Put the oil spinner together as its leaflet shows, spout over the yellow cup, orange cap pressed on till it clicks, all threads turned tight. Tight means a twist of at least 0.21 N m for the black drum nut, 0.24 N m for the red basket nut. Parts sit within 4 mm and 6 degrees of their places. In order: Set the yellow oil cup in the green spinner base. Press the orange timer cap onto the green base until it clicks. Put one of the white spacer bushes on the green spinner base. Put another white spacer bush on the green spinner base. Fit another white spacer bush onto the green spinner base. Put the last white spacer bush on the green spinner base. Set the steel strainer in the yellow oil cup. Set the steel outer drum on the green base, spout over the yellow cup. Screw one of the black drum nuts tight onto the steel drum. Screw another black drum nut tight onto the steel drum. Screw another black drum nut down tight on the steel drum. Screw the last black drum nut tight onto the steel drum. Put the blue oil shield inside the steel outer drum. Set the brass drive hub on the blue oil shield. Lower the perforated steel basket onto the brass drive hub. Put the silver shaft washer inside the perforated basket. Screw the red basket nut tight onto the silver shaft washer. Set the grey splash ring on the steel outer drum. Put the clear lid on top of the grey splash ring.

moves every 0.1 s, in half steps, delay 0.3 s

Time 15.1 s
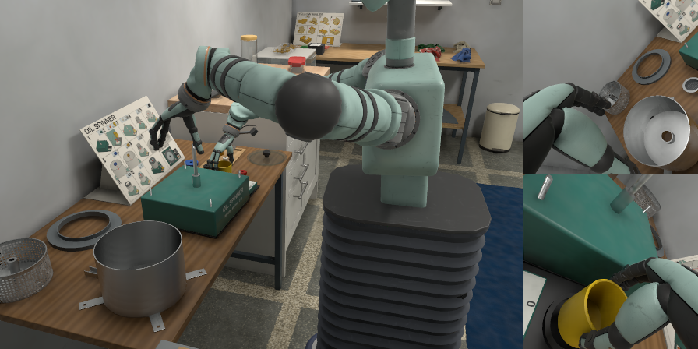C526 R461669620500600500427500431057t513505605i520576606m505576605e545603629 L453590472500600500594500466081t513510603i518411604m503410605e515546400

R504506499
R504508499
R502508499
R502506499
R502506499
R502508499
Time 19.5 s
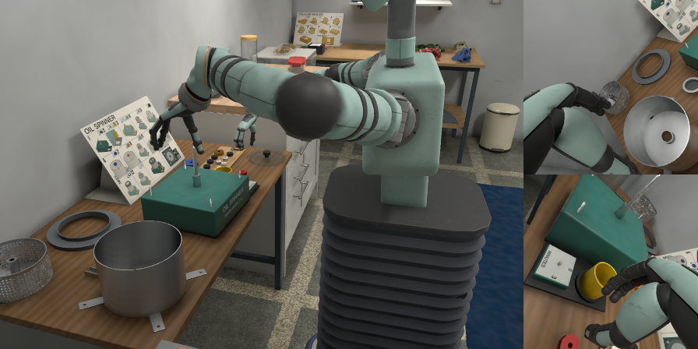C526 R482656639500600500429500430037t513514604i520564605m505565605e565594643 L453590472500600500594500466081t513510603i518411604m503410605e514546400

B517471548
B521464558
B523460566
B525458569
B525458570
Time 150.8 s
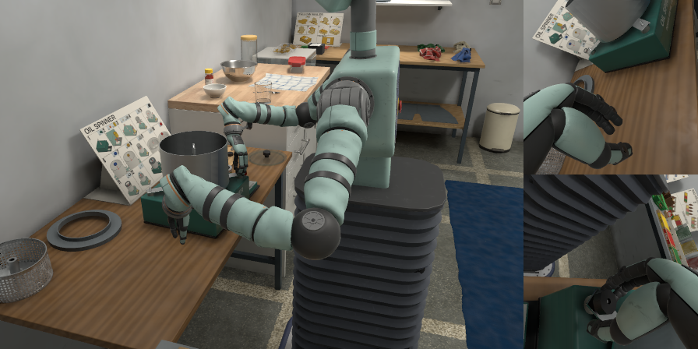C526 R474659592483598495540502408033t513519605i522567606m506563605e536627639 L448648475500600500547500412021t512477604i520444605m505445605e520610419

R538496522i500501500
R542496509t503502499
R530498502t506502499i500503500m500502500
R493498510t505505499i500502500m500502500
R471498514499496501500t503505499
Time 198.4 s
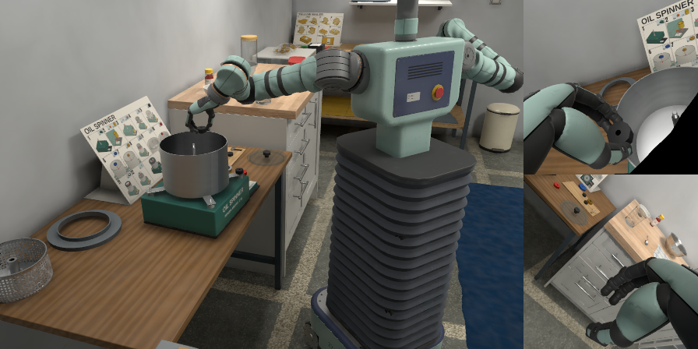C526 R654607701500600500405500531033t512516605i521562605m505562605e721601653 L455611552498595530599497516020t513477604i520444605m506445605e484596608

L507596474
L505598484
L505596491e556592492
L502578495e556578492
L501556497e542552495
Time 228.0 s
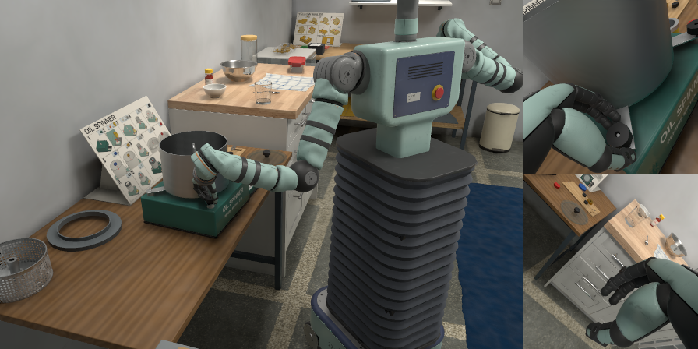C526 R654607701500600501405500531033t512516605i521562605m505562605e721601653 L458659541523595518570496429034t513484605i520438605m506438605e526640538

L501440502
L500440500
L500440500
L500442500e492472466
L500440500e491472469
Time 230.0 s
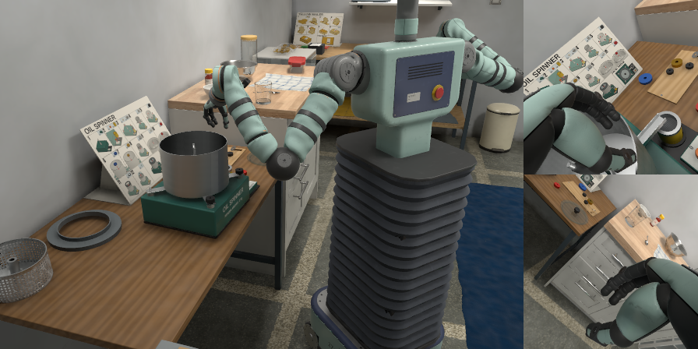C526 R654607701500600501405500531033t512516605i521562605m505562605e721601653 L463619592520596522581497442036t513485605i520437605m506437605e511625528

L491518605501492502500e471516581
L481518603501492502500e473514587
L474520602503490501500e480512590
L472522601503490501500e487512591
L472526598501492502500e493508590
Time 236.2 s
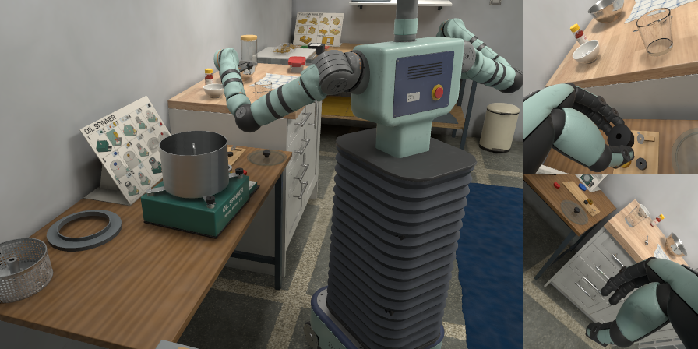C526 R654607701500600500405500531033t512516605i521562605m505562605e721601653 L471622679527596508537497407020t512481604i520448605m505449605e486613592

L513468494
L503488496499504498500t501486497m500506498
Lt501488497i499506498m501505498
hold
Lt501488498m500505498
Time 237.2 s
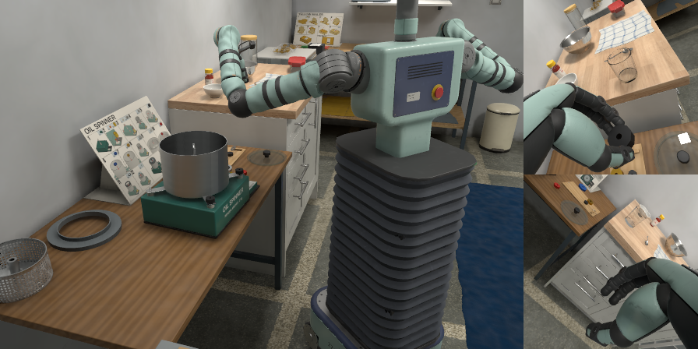C526 R654607701500600500405500531033t512516605i521562605m505562605e720601653 L480603675529596500511496401021t512482605i521448605m505448605e481603593

B503555553
B503560558
B502563561
B502564562
B503563561
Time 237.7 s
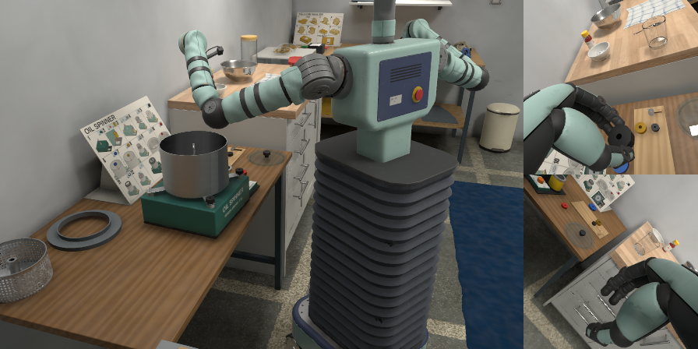C526 R620607698500600500402500518033t512516605i521562605m505562605e689601660 L451603649530595504524496403021t512482605i521448605m505448605e461603564

B503559558
B503554553
B503546545
B502537536
B501527526
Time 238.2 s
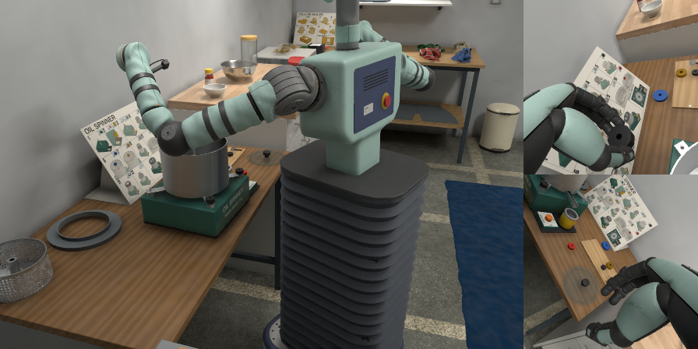C526 R560607679500600501400500493033t512516605i521562605m505562605e640601660 L409603589528595511548496412021t512482605i521448605m505448605e441603514

B501516515
hold
hold
hold
hold
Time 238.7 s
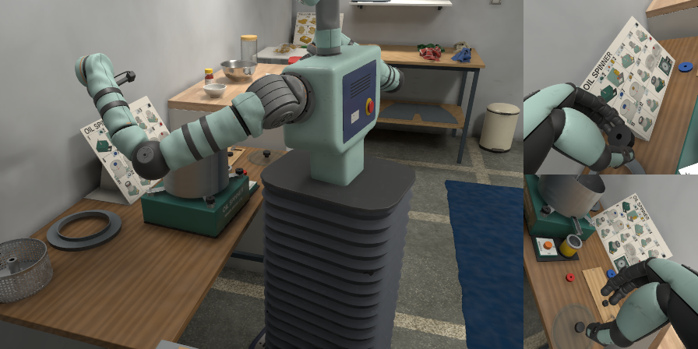C526 R533606664500600501402501480033t512516605i521562605m505562605e615601655 L394603555526595515558497419021t512482605i521448605m505448605e435603487

hold
hold
hold
hold
hold
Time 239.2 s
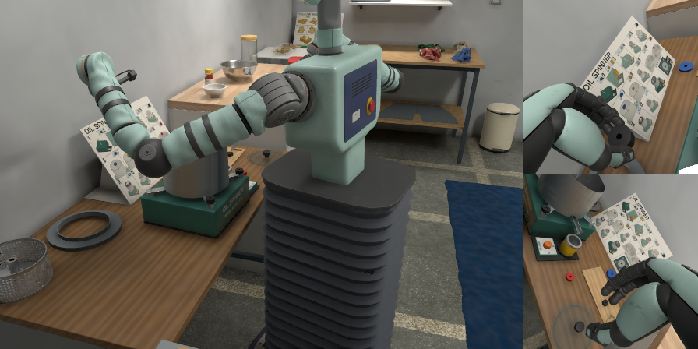C526 R533607665500600500402500480033t512516605i521562605m505562605e615601656 L394603557526596514558496419021t512482605i521448605m505448605e435603487

L510516503500504500500
L518538503500510500500
L524558505500516500500
L529574510500522500500
L535582510500526500500e531558514
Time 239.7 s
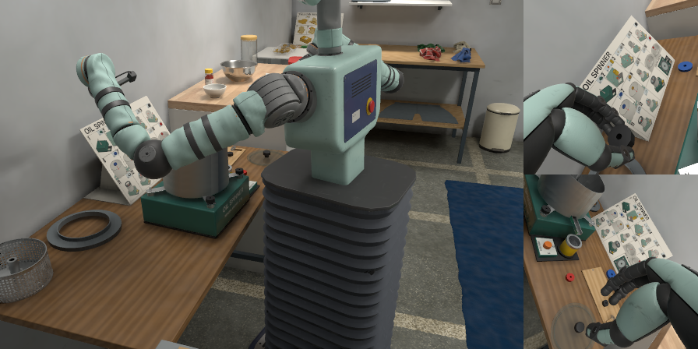C526 R533607665500600500402500480033t512516605i521562605m505562605e615601656 L395605557526596514557496418021t512482605i521448605m505448605e436604487

L537584510500526500500
L537586510500526500500
L534584508500526500500
L526586504500526500500e533542518
L518582501500524500500t502487497i498506498
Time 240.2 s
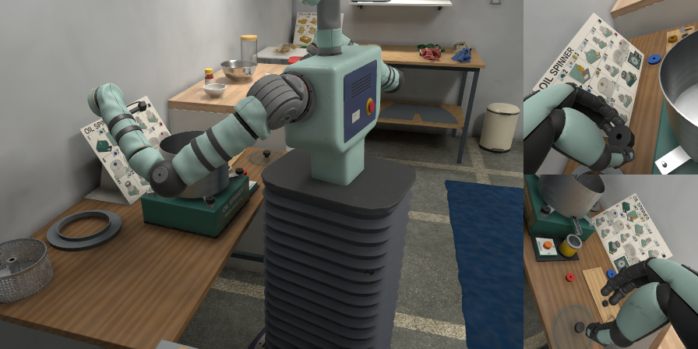C526 R533607665500600501402500480033t512516605i521562605m505562605e615601656 L403626559528596508539496408021t512482605i521448605m505448605e443618488

L510566501500520500500t502485496i498507498m500506497
L504546500500514500500t502484496i498508498
L502524500t501483495m500507497
L500504498500502502500t501484496
Lt500489498i499507498m500505499
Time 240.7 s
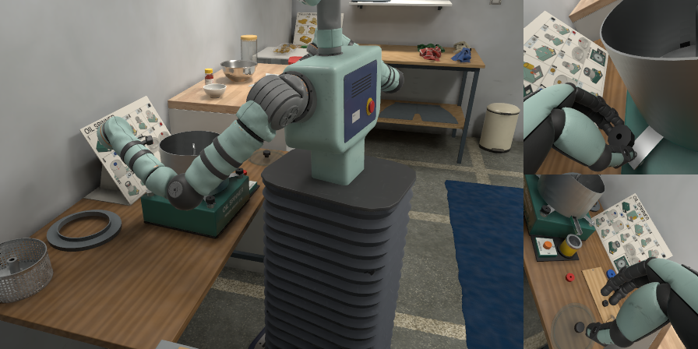C526 R533607665500600501402500480033t512516605i521562605m505562605e615601656 L409649561530595502517496401021t513481605i520448605m505449605e451627492

hold
Lm499505498
hold
hold
L500496496
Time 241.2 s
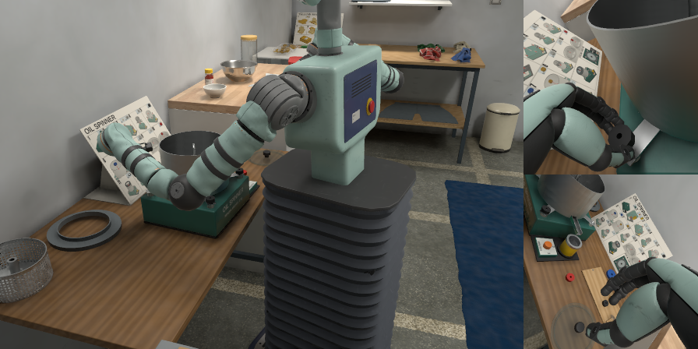C526 R533607665500600501402500480033t512516605i521562605m505562605e615601656 L409652561529596501514496401021t513481605i520448606m506448606e452628493

hold
hold
hold
L498502500504500500500
L498508502506500500500
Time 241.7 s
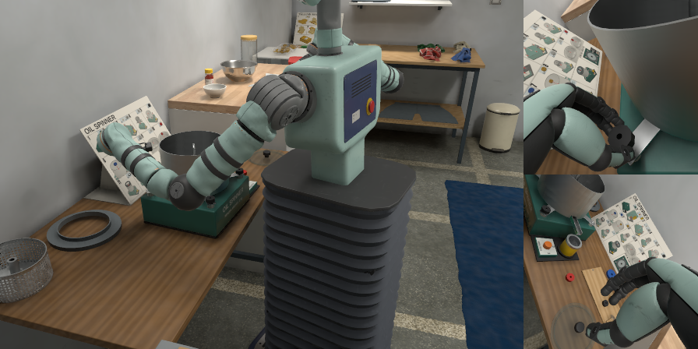C526 R533607665500600501402500480033t512516605i521562605m505562605e615601656 L409652561529596501514496401021t513482605i520448606m505449605e452628493

L500512500
L500512498
L500512498
L502512498
hold
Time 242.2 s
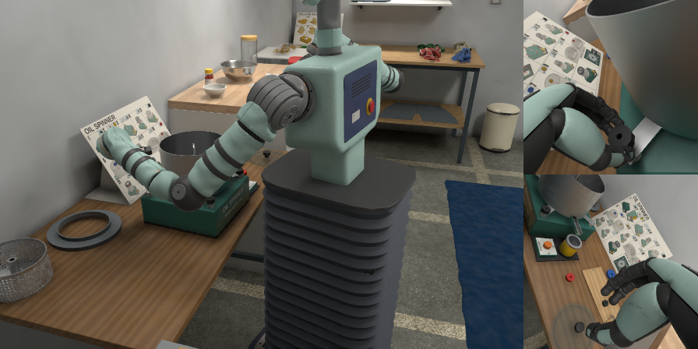C526 R533607665500600501402500480033t512516605i521562605m505562605e615601656 L409654561529596503514499401021t513482605i520448606m505449605e453629493

hold
hold
L500502498
L500506498
Lt499488497
hold
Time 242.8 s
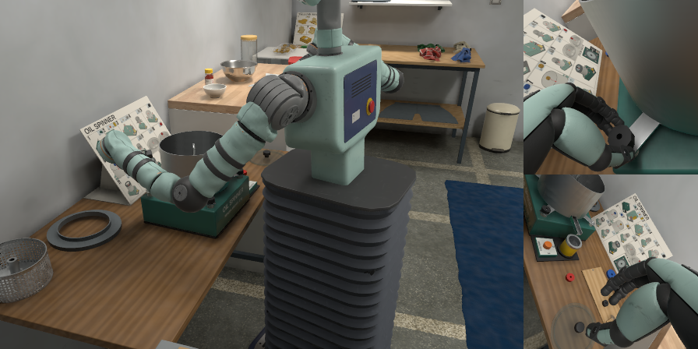C526 R533607665500600501402500480033t512516605i521562605m505562605e615601656 L409657561529596503514499401021t513482605i520448606m505449605e453630494

hold
Lt500494499i500503499m500502499
Lt501500500i500499500m500500501
Lt500501500m500499500
Lt500501500i500498500m500498500
Lt500502500i500498500m500497500
L502498498t500502500i500497500m500497500
Lt500503500i500493500m500493500
Lt499500500
Lt500497500i500496500
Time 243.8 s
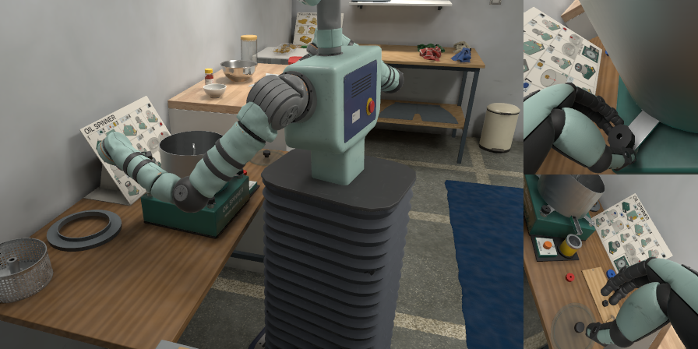C526 R533607665500600501402500480033t512516605i521562605m505562605e615601656 L409658561529596503514499401025t513484605i520446606m505447605e454630494

Lt500496500
L491498489
L472498470
L482496473
L516496497t500499500e512510499
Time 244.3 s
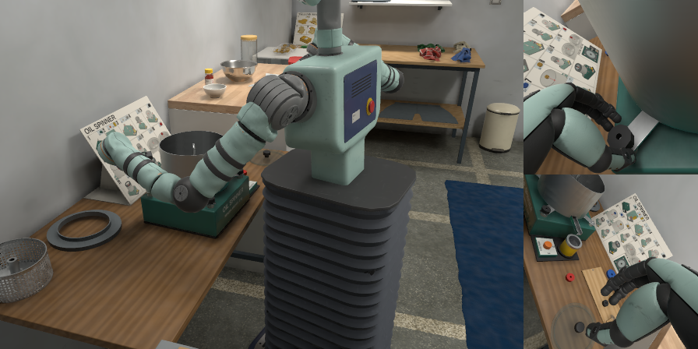C526 R533607665500600501402500480033t512516605i521562605m505562605e615601656 L409658561529596503514499401032t513484605i520440606m505440606e454630494

L544496509i500504499
L554498499i500505499
L542498509
L510498539i500501500m501505499
L482498539i500499500
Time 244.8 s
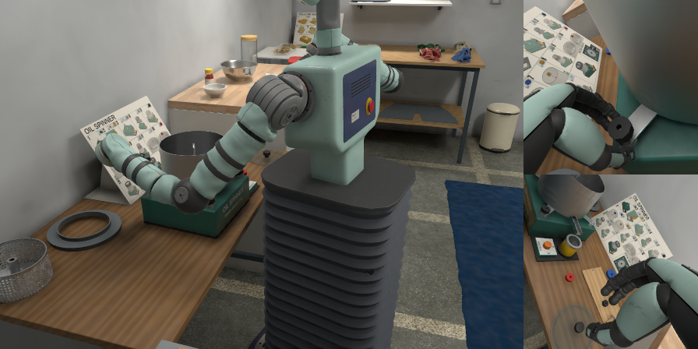C526 R533607665500600500402500480033t512516605i521562605m505562605e615601656 L408658559529596503514499401031t513482605i520436606m505440606e455631492

L470498504m500501500
L463498490
L458498501t493497499
L464496494t492493499
L480496461t493487498
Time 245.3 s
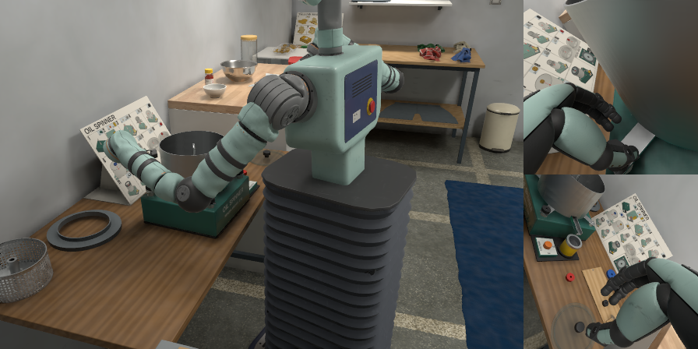C526 R533607665500600500402500480033t512516605i521562605m505562605e615601656 L411658564529596503514499401032t518484605i520440605m506440605e454631495

L505498454e514510469
L533496486t501498500
L550496503t502502501
L556498497
L539500510i500503500
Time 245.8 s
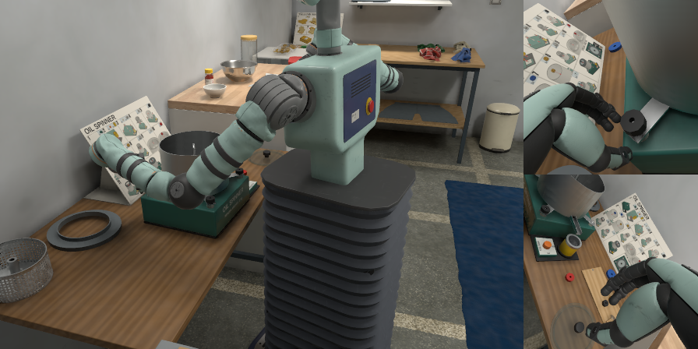C526 R533607665500600500402500480033t512516605i521562605m505562605e615601656 L404658558529596503514499401027t511480604i520440605m505440606e452629494

L508500541m501505499
L482498539
L470498504
L465496488m500499500
L458496501t494496499
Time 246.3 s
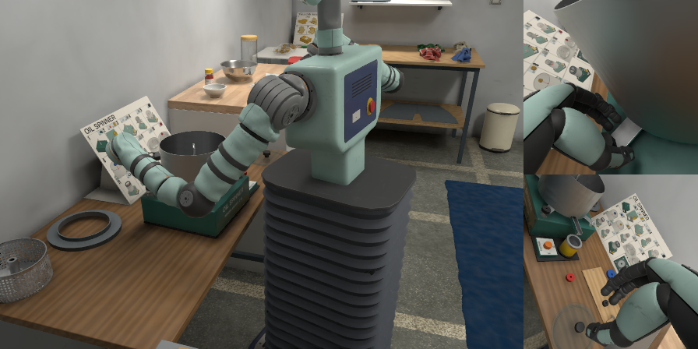C526 R533607664500600501402500480033t512516605i521562605m505562605e615601656 L414658563529596503514499401030t512482605i520440605m505440606e456632493

L462496494t493493499
L480496461t493488498e499498486
L505498454t498492499
L533496486t501499500
L550496505
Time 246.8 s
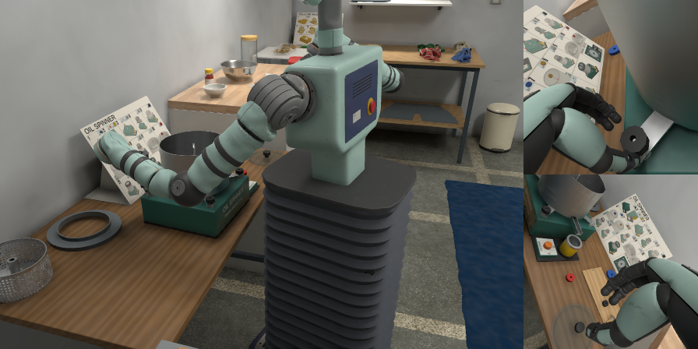C526 R533607664500600501402500480033t512516605i521562605m505562605e615601656 L405658563530595503514499401034t513486605i520440605m506439606e451628498

L556498497
L540498508t501501500m500502499
L508500541m500505499
L481498541
L470498504
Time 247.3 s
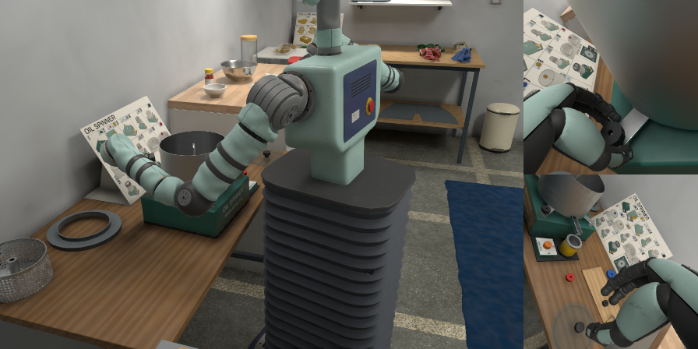C526 R533607665500600500402500480033t512516605i521562605m505562605e615601656 L411658559529596503514499401030t512480604i520439606m505436606e457632491

L465498488
L458496501t494497500
L462496494t492493499
L480498461t493488499m500499500e499498484
L505498454t497492499
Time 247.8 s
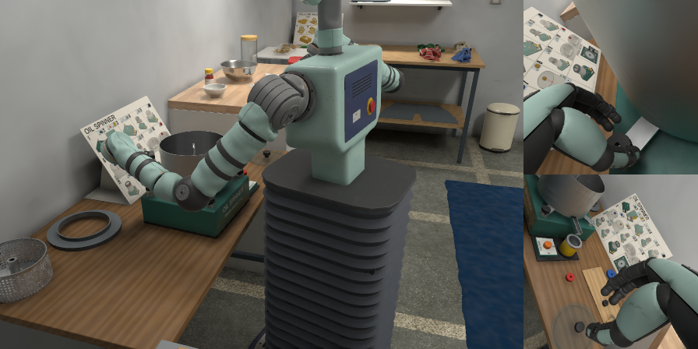C526 R533607665500600500402500480033t512516605i521562605m505562605e615601656 L409658563529596503514499401035t518487605i520440605m506440605e454630496

L533496486t501499500
L550496503t502501500
L556498497
L539498510t501501500m500502500
L508498541
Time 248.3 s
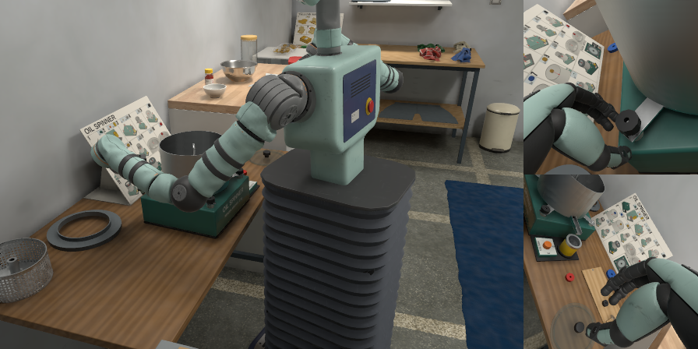C526 R533607665500600500402500480033t512516605i521562605m505562605e615601656 L406658558529596503514499401029t510480604i520438606m506440605e454630493

L481498541
L470500504
L465498488
L458496501t494497500e480482527
L462496494t493493499e485486521
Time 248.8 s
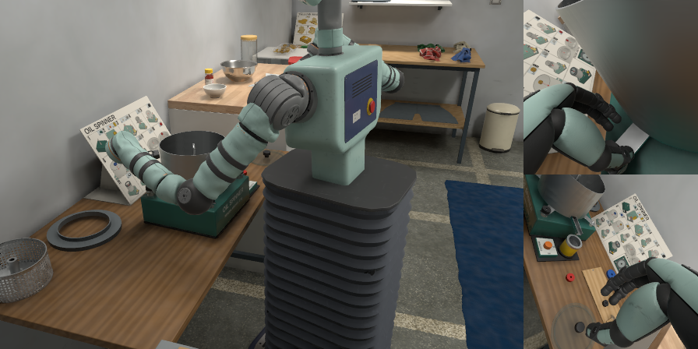C526 R533607665500600501402500480033t512516605i521562605m505562605e615601656 L412658564529596503514499401030t514483605i520440605m505440605e455631495

L478498461t493488499
L507498454t497493499
L533496484t501499500
L550496505
L556498499
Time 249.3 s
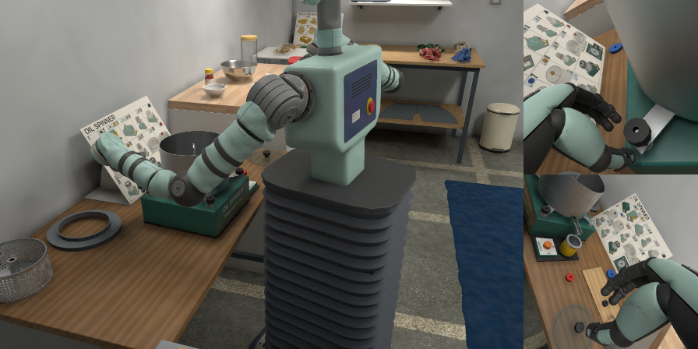C526 R533607665500600500402500480033t512516605i521562605m505562605e615601656 L404659560530595503514499401030t511482604i520440605m505440605e452628496

L540498508t501501500
L508500541
L481498541
L470498504
L473498482
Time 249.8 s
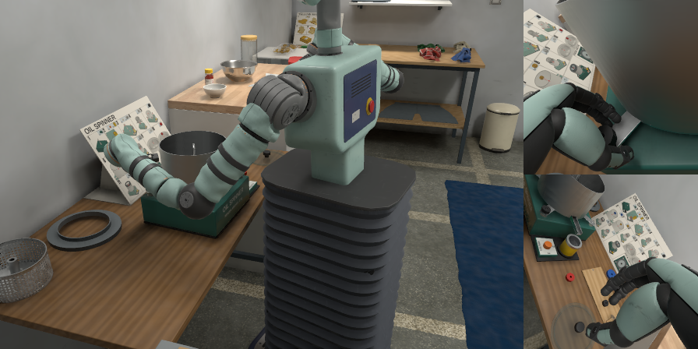C526 R533607665500600500402500480033t512516605i521562605m505562605e615601656 L414658559529596503514499401030t512481604i520440605m505438606e458633491

L485496485502500500500t494497500
Lt493495499
Lt493494499
hold
L498498500t495493499
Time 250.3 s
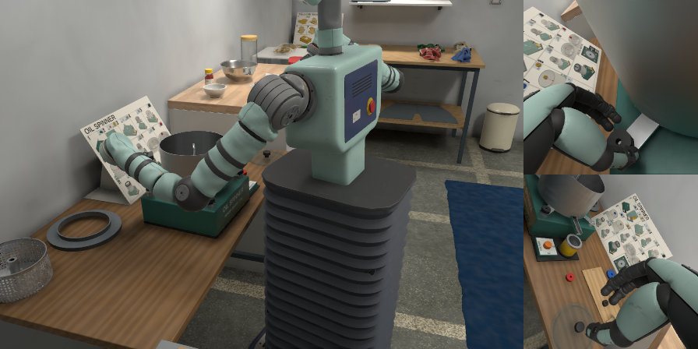C526 R533607665500600501402500480033t512516605i521562605m505562605e615601656 L409658562529596503514499401033t517485605i520440605m505440605e454630495

L483498509t496492499
L467498514
L473498486t497489498e489490509
L491498451t500490498e506504474
L518496463t502500500
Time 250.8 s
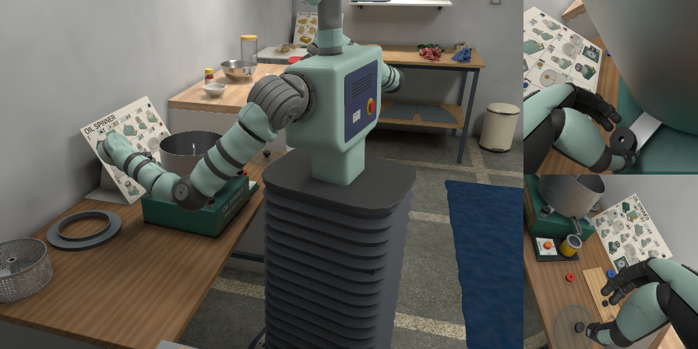C526 R533607664500600501402500480033t512516605i521562605m505562605e615601656 L407658563530595503514499401034t512487605i520440605m505440605e453629496

L540496496t503504501
L552498503t503505501
L554498499
L529498522
L497498548m500505499
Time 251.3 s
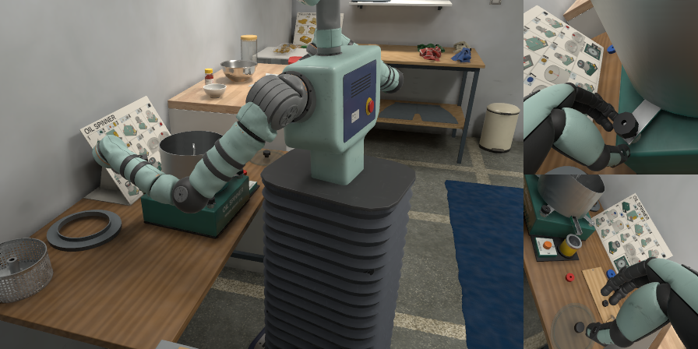C526 R533607665500600501402500480033t512516605i521562605m505562605e615601656 L407659558529596504514500401028t511478604i520437606m505440605e454631493

L476498529
L466498492
L461498490
L458498503t493496500m500499500
L469496482t492491499e488490507
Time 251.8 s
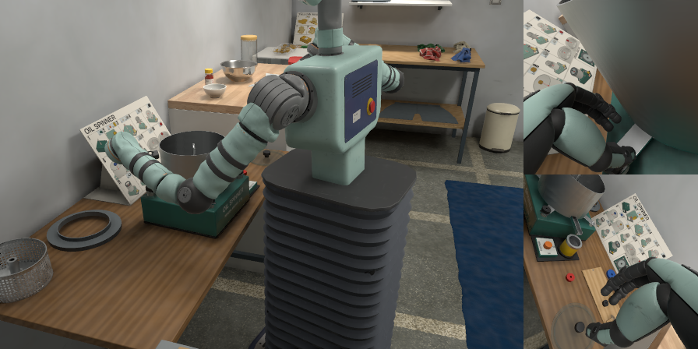C526 R533607665500600501402500480033t512516605i521562605m505562605e615601656 L412659565530595503514499401031t516483605i520440605m505440605e455631496

L489496451t494488499e506502474
L516498465t499495499
L540496496t501500500
L554498503t502502500
L554498499
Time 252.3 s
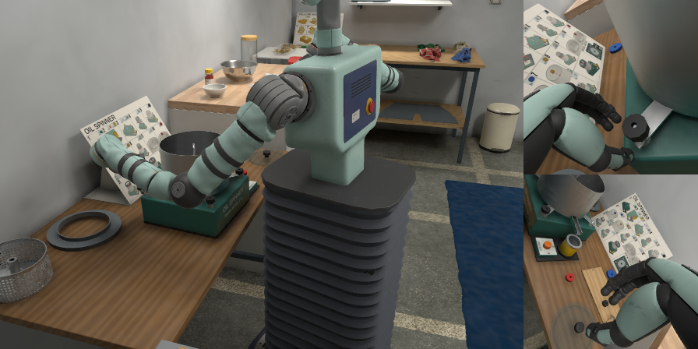C526 R533607665500600500402500480033t512516605i521562605m505562605e615601656 L404659560530595504514499401031t511483605i520440605m505440605e452629495

L529498522m500504499
L497498548
L474498526
L466498492
L461498490
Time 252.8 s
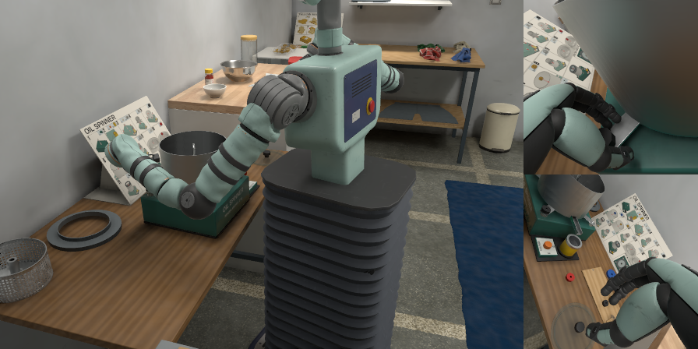C526 R533607665500600501402500480033t512516605i521562605m505562605e615601656 L414659561529596504514500401030t512481604i520440605m505438605e458633492

L458498503t492495500
L469496482t492491499e488490507
L489496451t495488499
L518498465t499495499
L542496497t502500500
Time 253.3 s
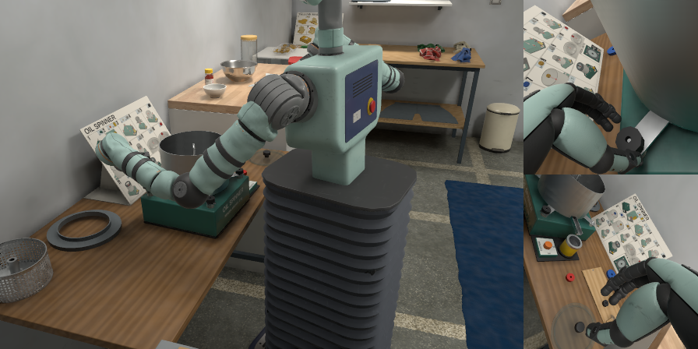C526 R533607665500600501402500480033t512516605i521562605m505562605e615601656 L407659563530595504514499401037t517490605i520440605m505440605e452628498

L554496503
L554498499t502502500m500499500
L529500522m501503500
L497498546m501505499
L474498526
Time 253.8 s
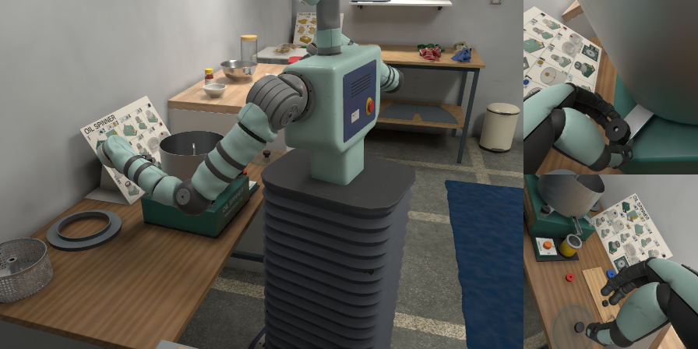C526 R533607665500600500402500480033t512516605i521562605m505562605e615601656 L410659559529596504514500401030t512480604i520438606m505437605e456632492

L466498492m500501500
L461498490e483486517
L458498501t492498500
L467496480t490495500
L481496451t488488500
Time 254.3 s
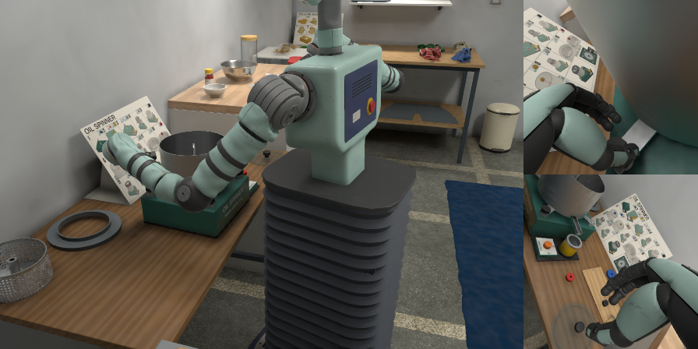C526 R533607665500600500402500480033t512516605i521562605m505562605e615601656 L410659563530595503514499401030t520483604i520440605m506440605e455631496

L512498467t494493499
L540496498t499498500
L556496503t501501500
L556496497
L529498520
